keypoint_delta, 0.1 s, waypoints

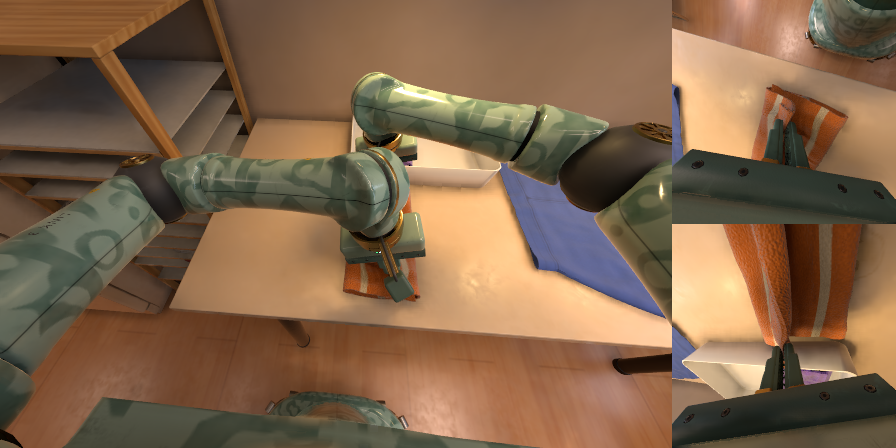R 126 380 406, 30 92 25, -95 30 7, 4. L 96 380 176, 32 95 2, -95 32 4, 5. Base. Head 5 55. Camera 462, 0 82 57, 100 0 0

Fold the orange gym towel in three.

R426548503561460505575468503 L431553512568474496568454496 B500500500 E501499
